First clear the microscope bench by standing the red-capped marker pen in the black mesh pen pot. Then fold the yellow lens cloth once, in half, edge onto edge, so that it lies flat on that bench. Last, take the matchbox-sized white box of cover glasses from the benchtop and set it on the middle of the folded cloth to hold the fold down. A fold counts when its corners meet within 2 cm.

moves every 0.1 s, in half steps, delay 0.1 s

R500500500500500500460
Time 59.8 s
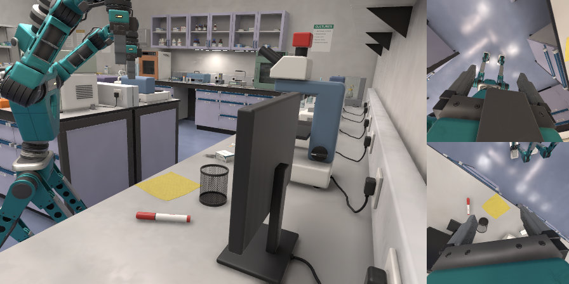C516 R432505458500600500470500596094e376466504 L411522565500600500530500405094e360480616

R505514490499502498460
R512538474500506496460
R521560458502508493463
R526574448502510489500e523508475
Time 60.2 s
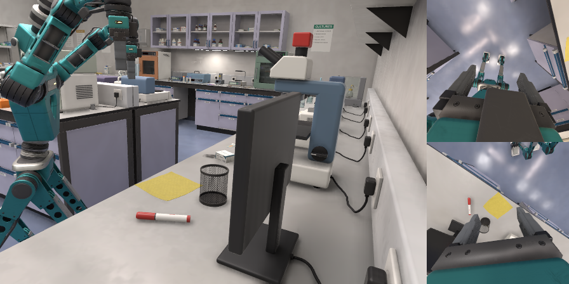C516 R434511454503600500473501596075e378466503 L411522565500600500530500405094e360480616

R526582443502512489500e523508470
R526582443500512489500e528512466
R528582443500510489500
R528580443501510487500
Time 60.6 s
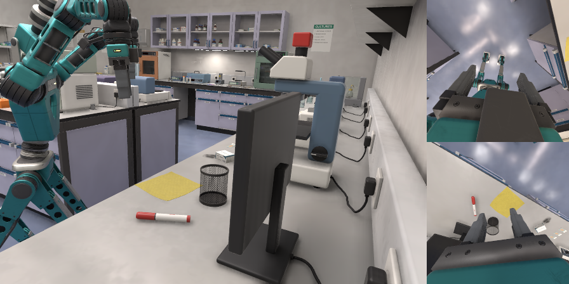C516 R440529442511599501482501598052e383468496 L411522565500600500530500405094e360480616

R528580443501512487500
R526580443500512489500
R528582443500512489500e529526447
R528580443500512489500e525528442
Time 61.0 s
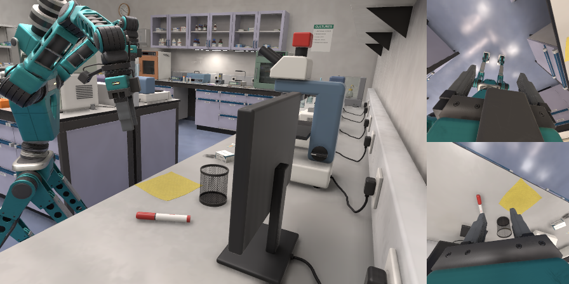C516 R446547429519598500491501600052e391474487 L411522565500600500530500405094e360480616

R526580443501510487500
R528580443501510487500
R529580445500512489500
R527582447500512489500
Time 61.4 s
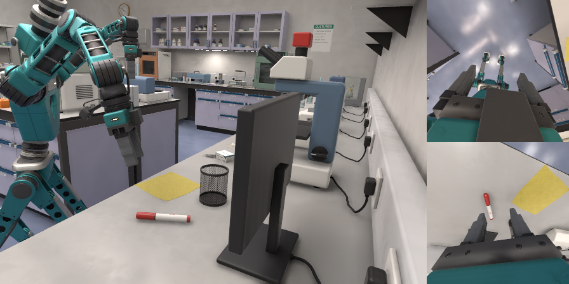C516 R452563418527596500498501600052e397482473 L411522565500600500530500405094e360480617

R523580458501508491500
R519578470500504494500
R515568484500504496500e511540466
R512554493
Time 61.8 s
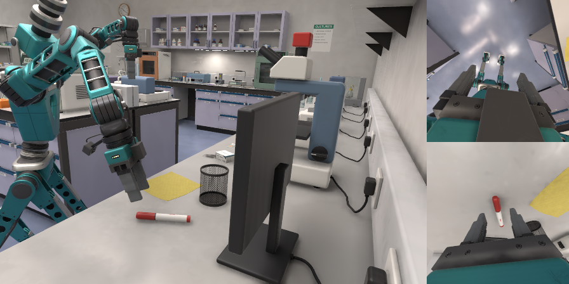C516 R457584407533594498505500600052e402494462 L411522565500600500530500405094e360480616

R508532497499500498500
R502512499
hold
hold
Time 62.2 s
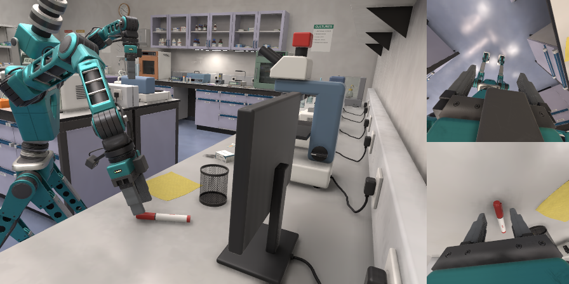C516 R458590407534594498506500600052e404499459 L411522565500600500530500405094e360480616

R500500500500500500490
R500504500
R501508502
R503510501
R503512501
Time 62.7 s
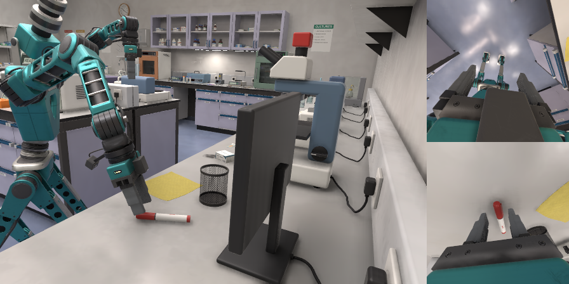C516 R458590407534594498506500600042e404499458 L411522565500600500530500405094e360480616

R503512501
R503510501
R502510499
R500512500
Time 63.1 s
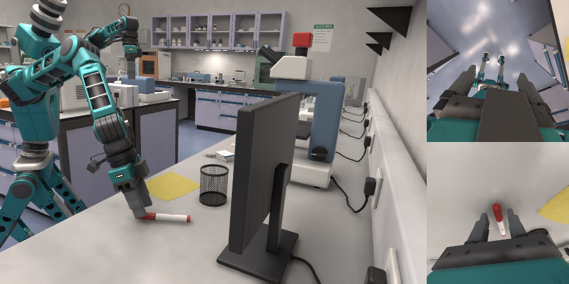C516 R459593407534594498506500600042e404501458 L411522565500600500530500405094e360480616

R501512502
R501510502
R500510500
R500512500
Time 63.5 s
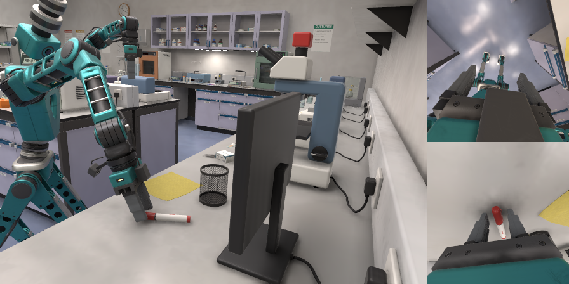C516 R459595407534594498506500600042e405502458 L411522565500600500530500405094e360480616

R500512500
R500510500
R500514500
R502502499
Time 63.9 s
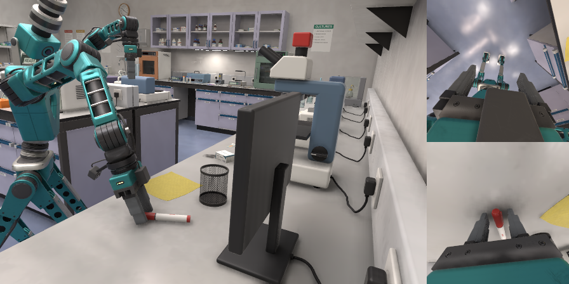C516 R459597407534594498506500600042e405503457 L410522565500600500530500405094e360480616

R500502500
hold
hold
R500502500
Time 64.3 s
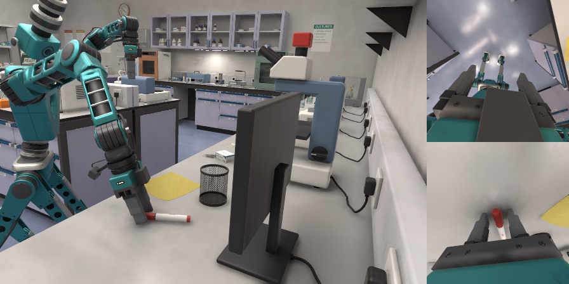C516 R459597407534594498506500600042e405503457 L411522565500600500530500405094e360480616

hold
R500502500500500500460
R500500500500502500460
R500500500500502500460
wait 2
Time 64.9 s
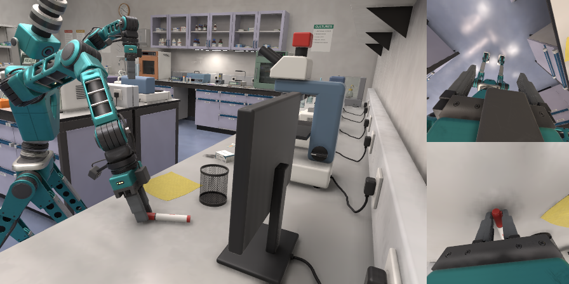C516 R459597407534594497506500600020e405503458 L411522565500600500530500405094e360480616

R500498500
hold
hold
R500472500500498500500
R503442501497496503500
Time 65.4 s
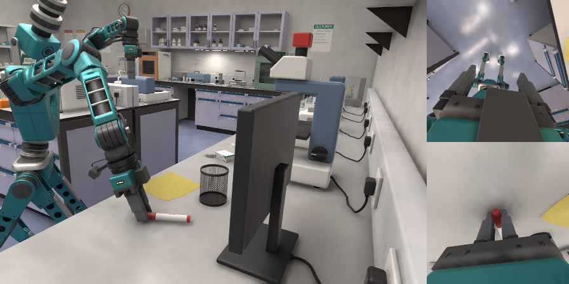C516 R459596407534594498506500600019e405503458 L411522565500600500530500405094e360480616

R509424507490486508500
R519418510483476511500
R526422512475468513500
R528430513470462517500
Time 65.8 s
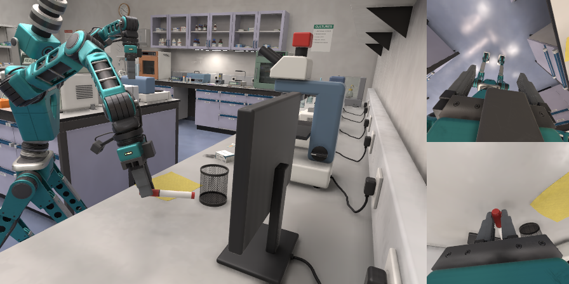C516 R462579409529595492492510599019e405497465 L411522565500600500530500405094e360480616

R531438514467460521500
R533442513466458519500
R533442514466458519500e507500536
R533442515466460519500e505500530
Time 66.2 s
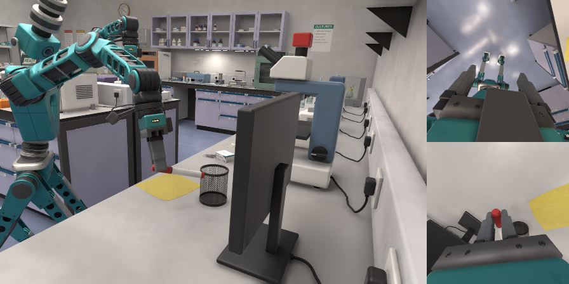C516 R468567411520595478463528589019e408497476 L411522565500600500530500405094e360480616

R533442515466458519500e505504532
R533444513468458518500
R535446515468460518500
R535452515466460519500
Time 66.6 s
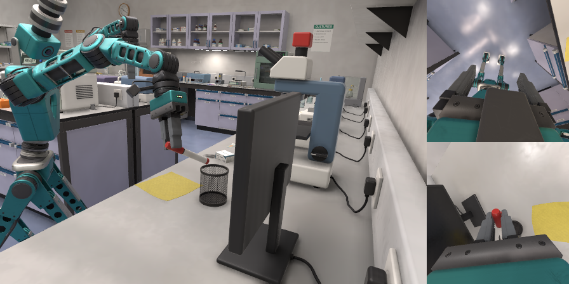C516 R477552415517589458430541559019e409497482 L411522565500600500530500405094e360480616

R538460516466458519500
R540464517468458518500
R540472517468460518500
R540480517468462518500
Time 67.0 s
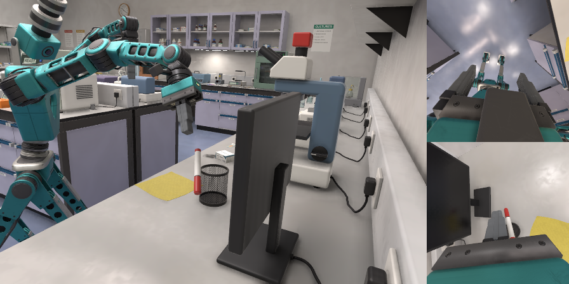C516 R485543419520579442411539523000e410500488 L411522565500600500530500405094e360480616

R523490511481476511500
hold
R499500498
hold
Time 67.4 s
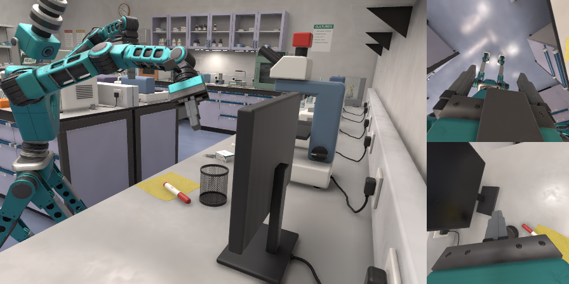C516 R489541421524573436406534505000e411502491 L411522565500600500530500405094e360480616

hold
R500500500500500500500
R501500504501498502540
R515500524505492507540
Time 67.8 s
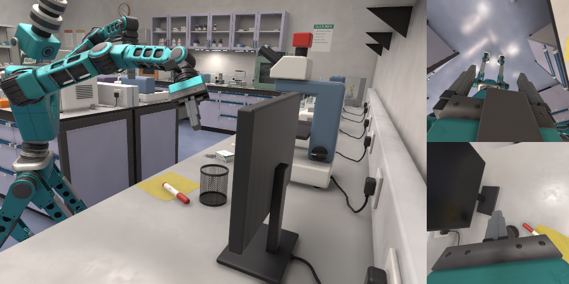C516 R490541421524573436406534504000e411502490 L411522565500600500530500405094e360480616

R529502549509484514540
R533512571514474520540
R526526582518466525540
R502540576519464527534
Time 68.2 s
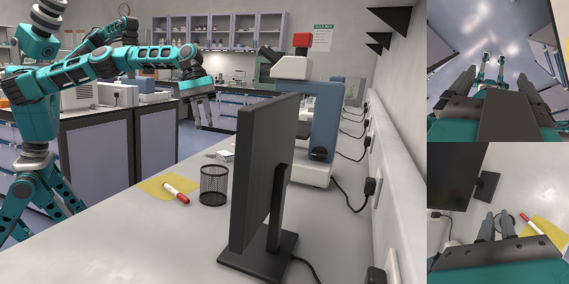C516 R495543433523581446403523492023e412506486 L411522565500600500530500405094e360480616

R479554565520464527500
R459562551521464522500
R442570534518466519500
R432574525517468517500e480464544
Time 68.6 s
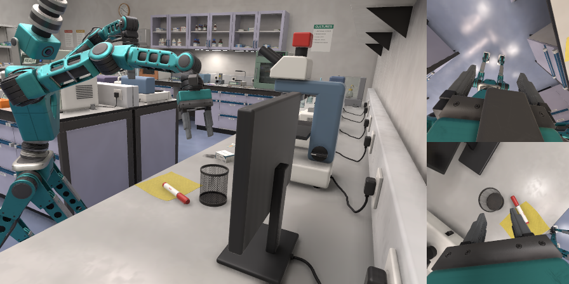C516 R489555446519592465406507467052e411502491 L411522565500600500530500405094e360480616

R430574519516470515500e485476533
R430574513514472516500e489484521
R434574512514474514500e496496512
R448576511510480511500e504514511
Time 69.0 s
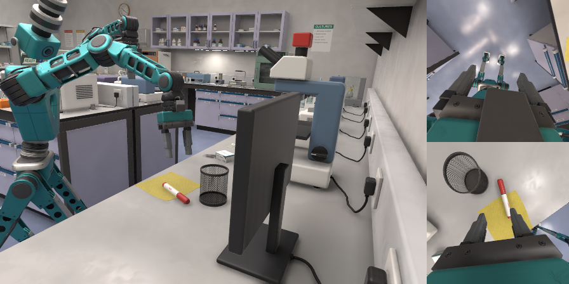C516 R474572450514597480415502447052e408496499 L411522565500600500530500405094e360480616

R466574506507488508500e511526507
R483564500504492505500
R492550496
R497528499501500502500e509520501
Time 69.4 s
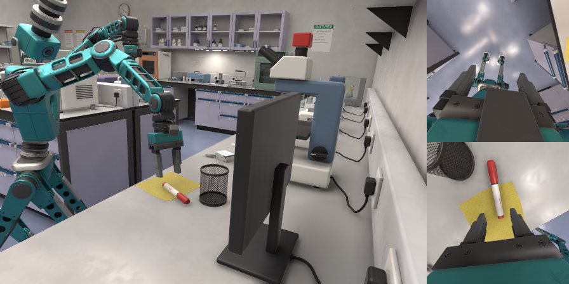C516 R468587451511598486420500440052e409500500 L411522565500600500530500405094e360480616

R500510500e504512505
Re501504502
hold
R500500500500500500488
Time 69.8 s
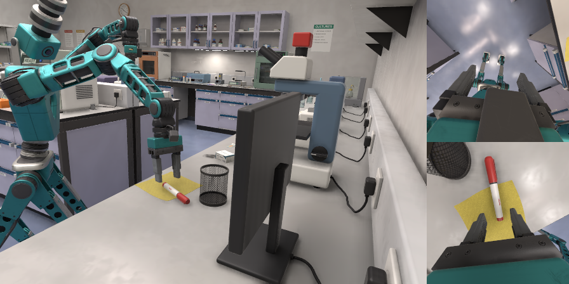C516 R468590451510599486420500440052e410503500 L411522565500600500530500405094e360480616

R499510498
R501524497
R501530497500498500500
R501528497e508520499
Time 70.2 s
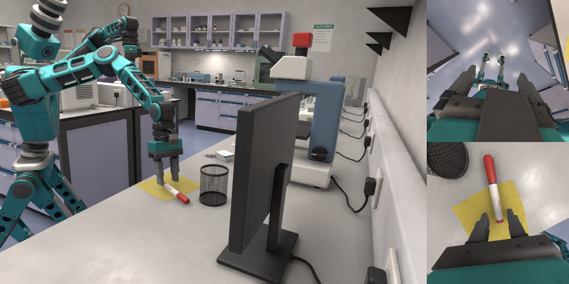C516 R468593451510599486420500440040e411505500 L411522565500600500530500405094e360480616

R500518496e505516502
hold
hold
R498500501500500500460
hold
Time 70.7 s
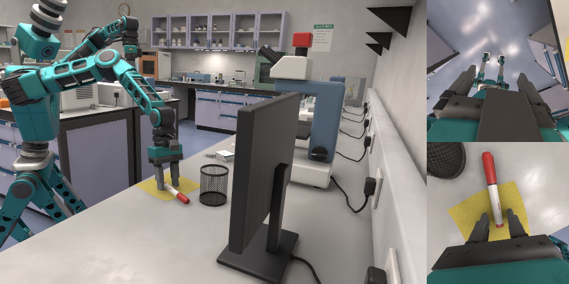C516 R468596450511598486421500439040e412508500 L411522565500600500530500405094e360480617

hold
hold
hold
hold
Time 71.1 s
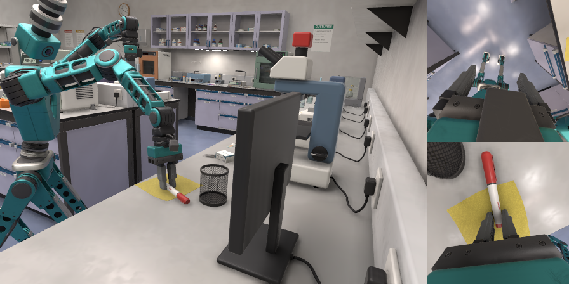C516 R468596450511598486421500439016e412507500 L411522565500600500530500405094e360480617

hold
hold
R503472501502502499500
R504442500504504499500
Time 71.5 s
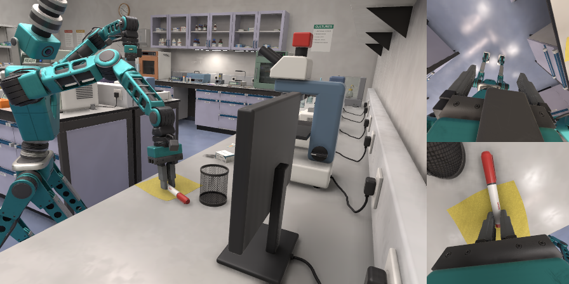C516 R468596450510599486421500439015e412507500 L411522565500600500530500405094e360480617

R510422498511512496500
R518414498521522494500
R526420495531532491500
R530428495536538489500
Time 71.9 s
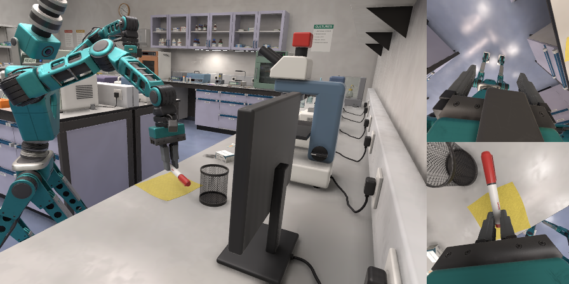C516 R471578450513599497414510451015e410500497 L411522565500600500530500405094e360480617

R532434495538540488500
R534438494538540488500
R534438494538540488500
R534438494538540486500
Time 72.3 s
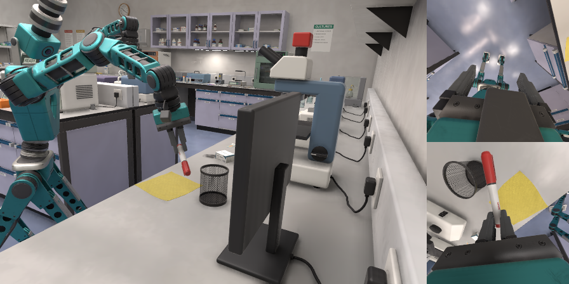C516 R478564449525595520405528485015e408495484 L411522565500600500530500405094e360480617

R536442493538540486500
R536446493538540488500
R537452491538540488500
R537458491538540488500
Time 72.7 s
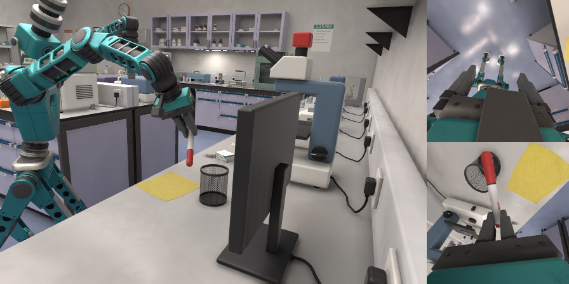C516 R486551447542583536410536524015e406494474 L411522565500600500530500405094e360480617

R538464488538540486500
R539470485538540486500e498504482
R539476485538540488500e500508487
R541482485538540488500e505510496
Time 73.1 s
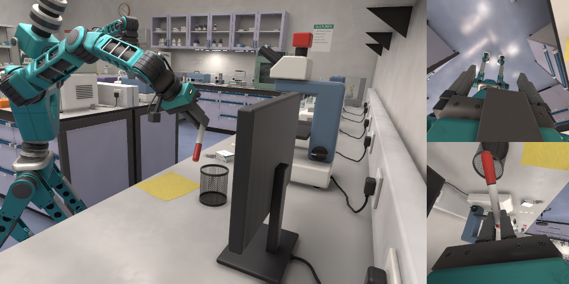C516 R494543444562566542426531560015e404494468 L411522565500600500530500405094e360480617

R541488485538540486500e506510500
R541494483538540486500e510514505
R538498482536538489500e512516508
R536500482534536489500e511516513
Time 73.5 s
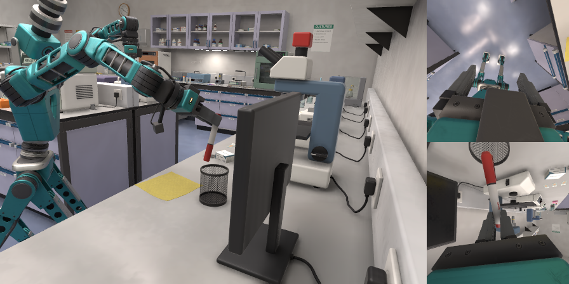C516 R504541441580547537452515586015e406496468 L411522565500600500530500405094e360480616

R529500487526528490500e510514509
R520500490519520493500e508512510
R509500495509512497500
hold
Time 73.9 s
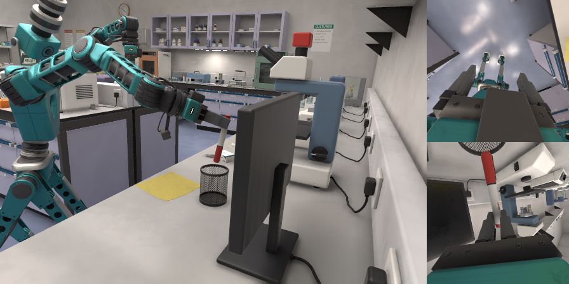C516 R509541438589536528470500595015e408500470 L411522565500600500530500405094e360480617

hold
hold
R502524499
R503550501e517534505
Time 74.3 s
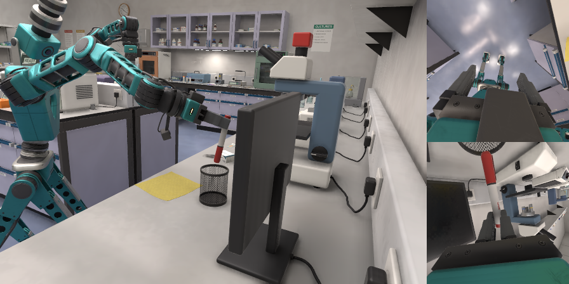C516 R509541438589536527471500596015e408500470 L411522565500600500530500405094e360480616

R502566499e519544506
R502570499e519548506
R500570500e517550506
R501566502e513546501
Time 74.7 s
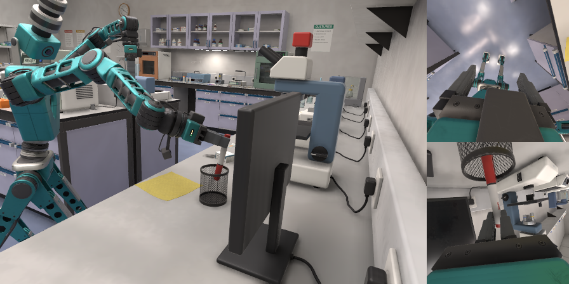C516 R510556438589536527471500596015e412508471 L411522565500600500530500405094e360480616

R501552502
R500536500
R499528498
R499524498500500500519e504522500
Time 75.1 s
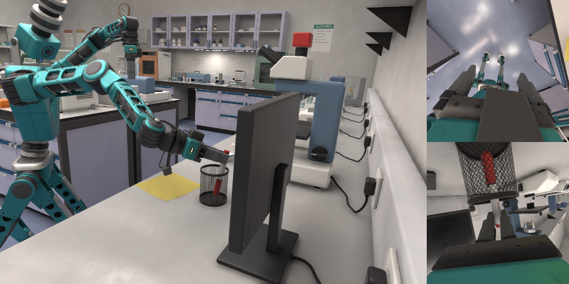C516 R510567438589536527471500596015e414516471 L411522565500600500530500405094e360480617

R500516500
hold
hold
hold
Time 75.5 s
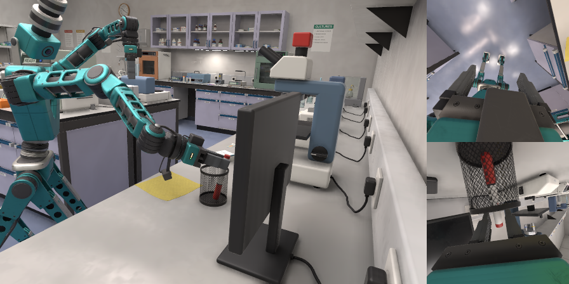C516 R510569438589536527470500596034e414519471 L411522565500600500530500405094e360480617

hold
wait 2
R476484492
R450472486498498501510
R437472491482490504500
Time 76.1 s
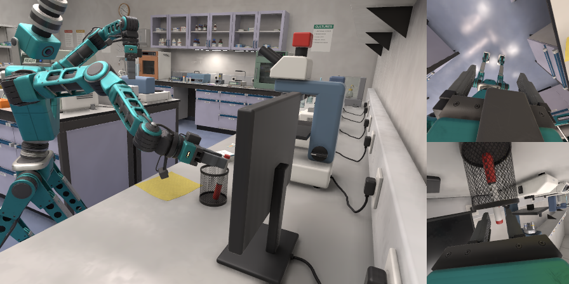C516 R506567437589536527471501596034e414517472 L411522565500600500530500405094e360480617

R439482501467484510500
R450496510457478511500
R466508517452474514500
R475514520450472514500
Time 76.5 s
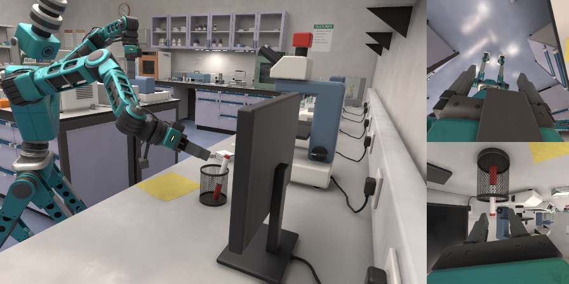C516 R495564437584547528460518590044e413508478 L411522565500600500530500405094e360480617

R476516522450472514500
R476516522454470515500
R476514522457466516500
R475516520457464516500
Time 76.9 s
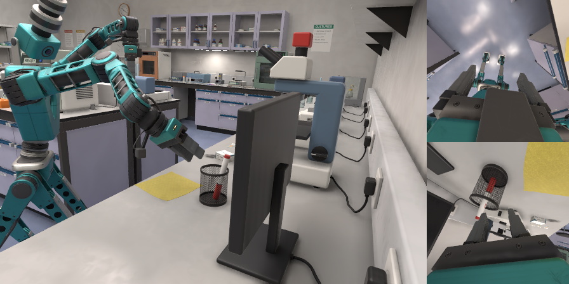C516 R489567442570567524436545563044e414509488 L411522565500600500530500405094e360480616

R475516520459462515500
R475514520461460516500
R473514520464460518500
R473512520466458519500
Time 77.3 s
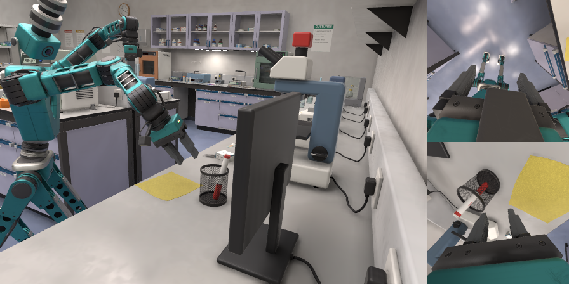C516 R483571446554582519417549525044e414512496 L411522565500600500530500405094e360480617

R473512520469456520500
R475512520471454519500
R475514518472454521500
R473512519474452522500
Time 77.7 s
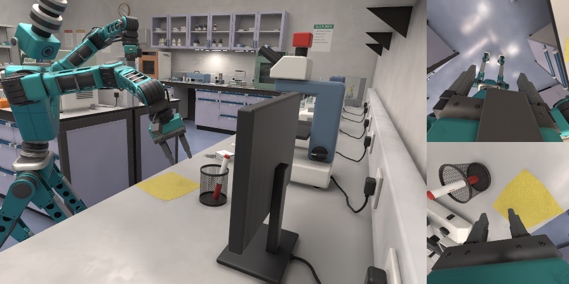C516 R477574451535593513409537483044e414515502 L411522565500600500530500405094e360480617

R473512520479452523500
R473514520483450523500
R473518520485450523500
R475532518485454523500
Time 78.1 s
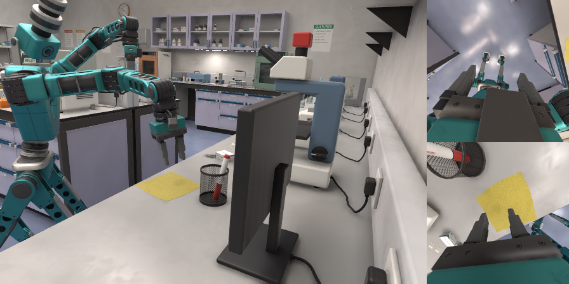C516 R472576455517598507416518449044e414519506 L411522565500600500530500405094e360480617

R478548515486458520500
R485554510492472514500
R493546505496488508500
R499526503499496503500
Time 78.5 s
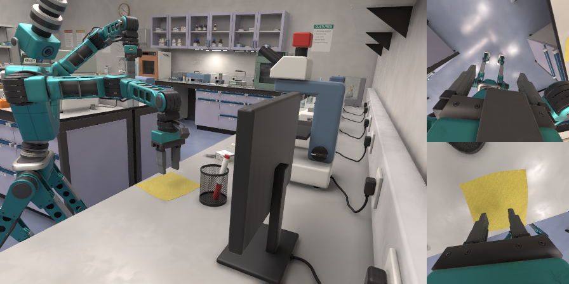C516 R467585458501600500434501425044e413526509 L411522565500600500530500405094e360480617

R500508500
hold
hold
R502512499
R502526499
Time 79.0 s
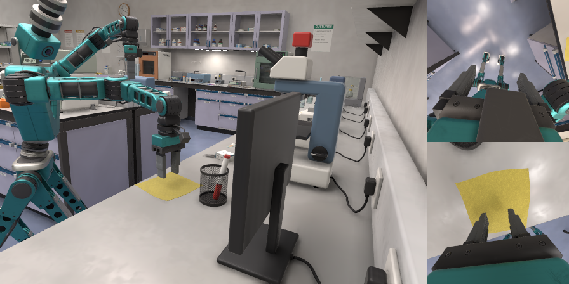C516 R467589458500600500435500424044e414528509 L411522565500600500530500405094e360480617

R499532498
R499532498
R501530497
R499528498
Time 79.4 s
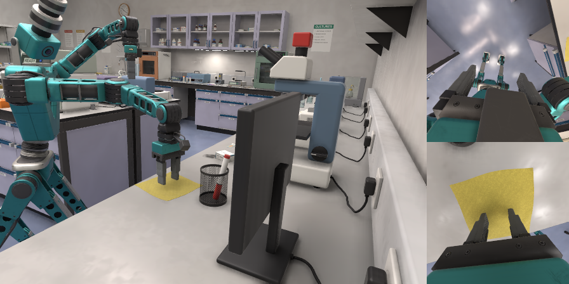C516 R467594458500600500435500424044e414531508 L411522565500600500530500405094e360480617

R500516500
hold
R500508500
hold
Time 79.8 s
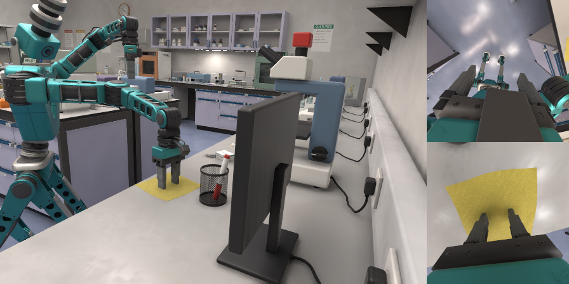C516 R467598458500600500435500424044e414532508 L410522565500600500530500405094e360480617

R500508500500500500490
R500508500500500500490
R500508500500500500490
R500508500501500502490
R500508500501500502490
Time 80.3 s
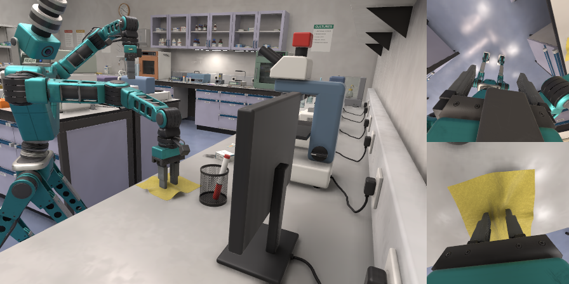C516 R467598458500600499435500424033e414532508 L410522565500600500530500405094e360480617

R498508501500500500490
R498508501500500500490
R500508500500500500492
R500508500501500502493
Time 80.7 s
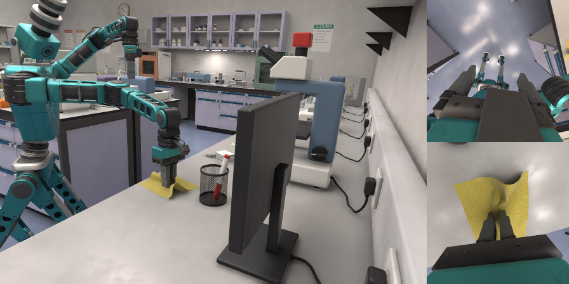C516 R467598458500600500435500424013e414532508 L410522565500600500530500405094e360480617

hold
hold
hold
R501508502500500500490
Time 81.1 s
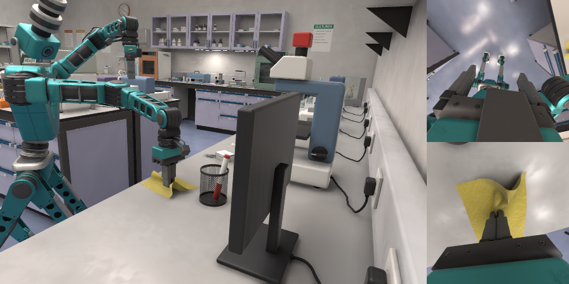C516 R467598458500600500435500424006e414532507 L410522565500600500530500405094e360480617

hold
R500506500
R500486500
R500464500
